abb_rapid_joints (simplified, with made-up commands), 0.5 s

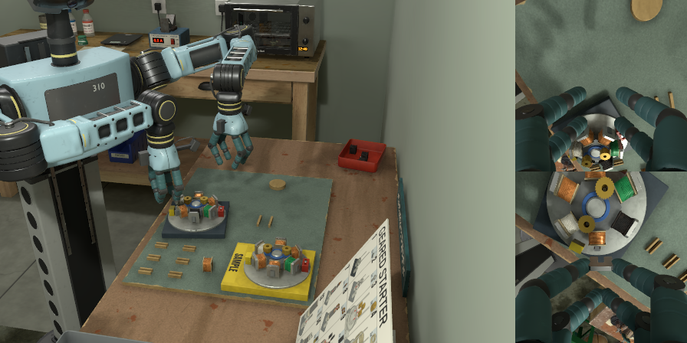R joints 94 14 -89 105 -86 90 -70, 368 31 113, 0 0 -100, 94 -33 0, 18, tips 19 -17 130, 19 17 130, -19 6 130, -19 -3 131. L joints 120 69 -114 129 -79 87 66, 373 245 129, 0 -1 -100, 99 16 0, 30, tips 18 23 131, 19 -23 131, -19 -23 131, -19 23 131. Torso joints 669. Base. Camera 1252 -618 733, -60 66 -46, 74 67 -1
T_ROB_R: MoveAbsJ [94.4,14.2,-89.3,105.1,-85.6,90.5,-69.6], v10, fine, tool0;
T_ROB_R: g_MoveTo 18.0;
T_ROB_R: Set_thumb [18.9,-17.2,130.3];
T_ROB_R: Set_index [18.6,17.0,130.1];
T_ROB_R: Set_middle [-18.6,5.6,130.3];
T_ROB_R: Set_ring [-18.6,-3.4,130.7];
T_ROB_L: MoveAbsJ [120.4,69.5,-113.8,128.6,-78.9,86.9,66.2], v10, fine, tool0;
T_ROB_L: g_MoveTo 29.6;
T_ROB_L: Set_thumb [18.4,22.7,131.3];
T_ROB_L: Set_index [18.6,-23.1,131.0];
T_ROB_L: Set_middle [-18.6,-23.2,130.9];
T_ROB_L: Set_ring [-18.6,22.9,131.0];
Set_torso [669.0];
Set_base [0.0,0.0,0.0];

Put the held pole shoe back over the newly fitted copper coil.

T_ROB_R: MoveAbsJ [93.1,12.8,-90.4,104.7,-87.2,88.6,-68.6], v40, fine, tool0;
T_ROB_R: g_MoveTo 3.1;
T_ROB_R: Set_thumb [18.9,11.8,115.7];
T_ROB_R: Set_index [17.6,-27.0,95.1];
T_ROB_R: Set_middle [-18.6,-33.8,94.5];
T_ROB_R: Set_ring [-18.6,36.9,91.9];
T_ROB_L: MoveAbsJ [120.5,69.7,-113.9,128.6,-79.1,87.5,66.2], v10, fine, tool0;
T_ROB_L: g_MoveTo 29.3;
T_ROB_L: Set_thumb [18.4,22.9,131.1];
T_ROB_L: Set_index [18.6,-22.3,131.1];
T_ROB_L: Set_middle [-18.6,-22.8,130.8];
T_ROB_L: Set_ring [-18.6,22.3,130.9];
Set_base [0.0,-0.1,0.0];
